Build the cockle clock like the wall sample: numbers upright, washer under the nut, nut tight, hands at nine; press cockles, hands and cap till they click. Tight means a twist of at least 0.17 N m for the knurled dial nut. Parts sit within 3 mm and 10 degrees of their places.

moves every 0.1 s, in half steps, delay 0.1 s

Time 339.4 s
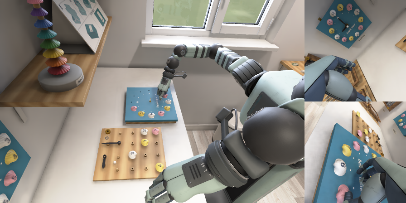C542 R527655435501600502452502412029t513511591i513568592m505537562r492534555e597598476 L517582281501600500598499520081t513510603i518411604m503411605r489410602e602534259

R501464497
R504452478t500501500
R502452447t499502500
R495466418
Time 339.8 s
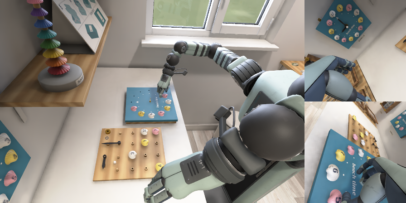C542 R527647430500600500452500412030t514510591i513568592m505537562r492534555e595597476 L518582282501600500598499520081t513510603i518411604m503411605r489410602e603534259

R492484400500498500500
R492498394
R494500393500498500500
R494500393
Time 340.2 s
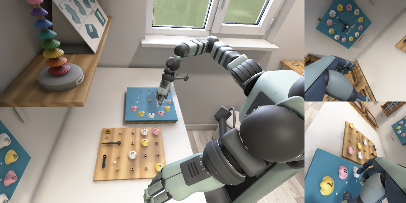C542 R524645409501600501453501412029t514510591i513568592m505537562r492534555e584585473 L517582282501600500598499520081t513510603i518411604m503411605r489410602e602534259

R495498390498496501500
R495498390
R493500391
R493500389499498503500
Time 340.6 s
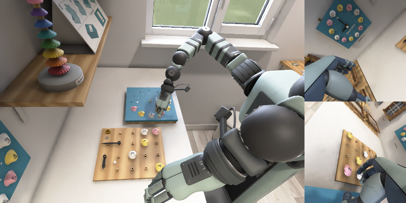C542 R523645386501600500454501411029t514510591i513568592m505537562r492534555e567572462 L517582282501600500598499520081t513510603i518411604m503411605r489410602e603534259

R493498391
R495498390500498500500e426476412
R496498392500496500500
R494500393
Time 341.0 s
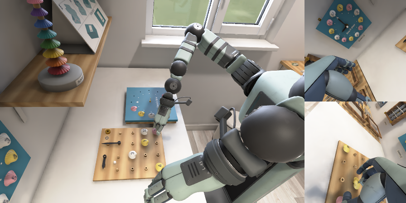C542 R520645360500600501457501410029t514510591i513568592m505537562r492534555e551565443 L517582282501600500598499520081t513510603i518411604m503411605r489410602e603534259

R494498393
R494500393498498501500
R495506395
R496520413498498501500
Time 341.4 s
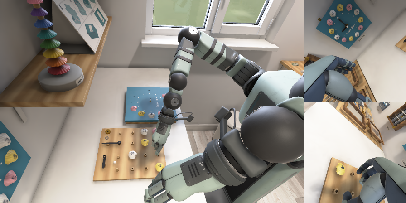C542 R519646340501600500458500409029t514510591i513568592m505537562r492534555e542563422 L517582281501600500598499520081t513510603i518411604m503411605r489410602e603534259

R498538446e477534446
R499540475499498503500
R498530494501498502500
R501516502500498500500
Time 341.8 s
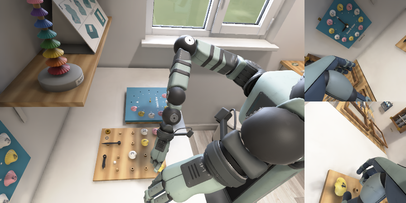C542 R518653332500600500459500409029t514510591i513568592m505537562r492534555e539568414 L517582281501600500598499520081t513510603i518411604m503411605r489410602e603534259

hold
hold
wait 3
R501500504
hold
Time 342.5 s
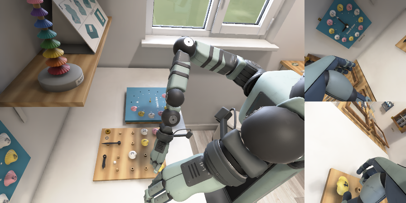C542 R518654332500600500459500409029t514510591i513568592m505537562r492534555e539569414 L517582281501600500598499520081t513510603i518411604m503411605r489410602e603534259

hold
hold
R505510503
R507524502500498500500
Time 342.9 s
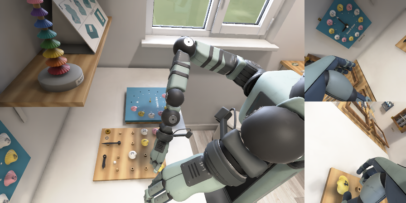C542 R518655332500600500459500409029t514510591i513568592m505537562r492534555e539570414 L517582281501600500598499520081t513510603i518411604m503411605r489410602e603534259

R504530501
R503526501
R503520501
R501512502
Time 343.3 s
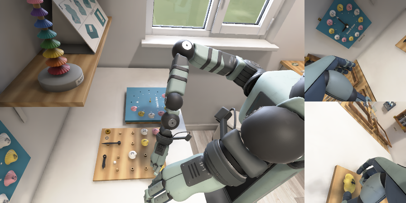C542 R519661332500600500460500408029t514510591i513568592m505537562r492534555e538573413 L517582281501600500598499520081t513510603i518411604m503411605r489410602e603534259

R501506502
hold
hold
hold
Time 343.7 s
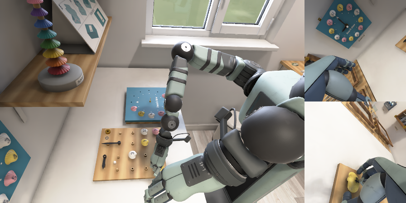C542 R519662333500600500460500408029t514510591i513568592m505537562r492534555e537574413 L517582281501600500598499520081t513510603i518411604m503411605r489410602e603534259

Rt500505499i501496500
Rt500506499i501495500
Ri500495500
Rt500503500i500495500
Ri500495500
